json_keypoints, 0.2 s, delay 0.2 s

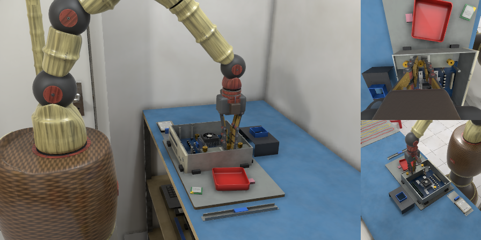R 599 -4 95, 0 0 -100, -100 -4 0, 15. Camera 184 -1145 686, 19 90 -39, 98 -20 1
{"arm": {"points": [598.5, -3.0, 215.3, 616.5, -2.8, 95.3, 581.2, -4.3, 95.2]}}

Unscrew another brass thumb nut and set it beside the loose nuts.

{"arm": {"points": [598.1, -3.7, 213.7, 624.0, -2.3, 93.8, 573.2, -4.4, 93.6]}}
